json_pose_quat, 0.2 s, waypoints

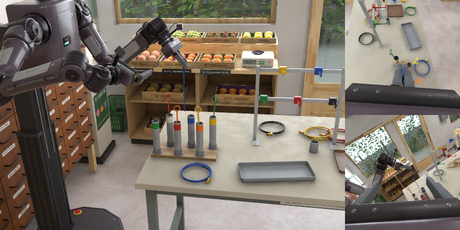R 506 -279 1329, 27 96 -7, 87 -28 -42, 110. L 620 70 1216, 63 -12 -77, -18 -98 0, 2. Base. Camera 908 -1517 1723, -20 89 -42, 98 20 -4
{"right": {"position": [0.506, -0.279, 1.329], "rotation": [0.517, -0.664, -0.306, -0.444], "gripper": 0.110}, "left": {"position": [0.620, 0.070, 1.216], "rotation": [0.031, 0.937, -0.086, 0.337], "gripper": 0.002}, "base": [0.000, 0.000, 0.000]}

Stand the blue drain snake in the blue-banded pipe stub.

{"right": {"position": [0.506, -0.280, 1.329], "rotation": [0.517, -0.664, -0.307, -0.444]}, "left": {"position": [0.642, 0.080, 1.213], "rotation": [0.029, 0.936, -0.083, 0.341], "gripper": 0.000}}
